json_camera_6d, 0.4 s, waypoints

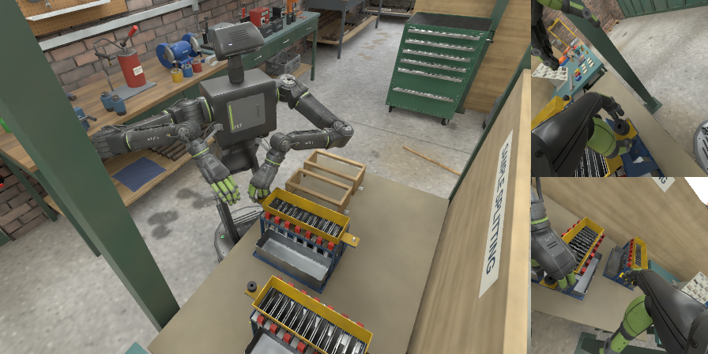R -143 43 991, 5 74 67, 72 43 -54, 96, tips 15 -22 117, 21 116 118, 4 117 119, -12 117 115, -28 114 95. L -19 68 1147, 4 75 66, 69 -50 52, 44, tips 15 -17 124, 24 -76 125, 6 -77 125, -10 -41 66, -21 -40 59. Base. Camera 1024, -5 -74 -67
{"right": {"position": [-0.143, 0.043, 0.991], "rotation": [0.687, -0.508, 0.520, 0.725, 0.433, -0.536], "gripper": 0.096, "thumb": [0.015, -0.022, 0.117], "index": [0.021, 0.116, 0.118], "middle": [0.004, 0.117, 0.119], "ring": [-0.012, 0.117, 0.115], "little": [-0.028, 0.114, 0.095]}, "left": {"position": [-0.019, 0.068, 1.147], "rotation": [-0.720, -0.437, 0.539, 0.693, -0.499, 0.521], "gripper": 0.044, "thumb": [0.015, -0.017, 0.124], "index": [0.024, -0.076, 0.125], "middle": [0.006, -0.077, 0.125], "ring": [-0.010, -0.041, 0.066], "little": [-0.021, -0.040, 0.059]}, "base": [0.000, 0.000, 0.000]}

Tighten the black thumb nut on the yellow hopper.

{"right": {"position": [-0.143, 0.043, 0.991], "rotation": [0.687, -0.507, 0.521, 0.725, 0.434, -0.535], "gripper": 0.096, "thumb": [0.016, -0.023, 0.117], "index": [0.021, 0.116, 0.118], "middle": [0.004, 0.117, 0.119], "ring": [-0.012, 0.117, 0.115], "little": [-0.028, 0.114, 0.095]}, "left": {"position": [-0.026, 0.071, 1.141], "rotation": [-0.720, -0.432, 0.543, 0.692, -0.504, 0.517], "gripper": 0.044, "thumb": [0.015, -0.018, 0.124], "index": [0.024, -0.077, 0.125], "middle": [0.006, -0.076, 0.125], "ring": [-0.010, -0.040, 0.066], "little": [-0.021, -0.039, 0.060]}, "base": [0.000, 0.000, 0.000]}
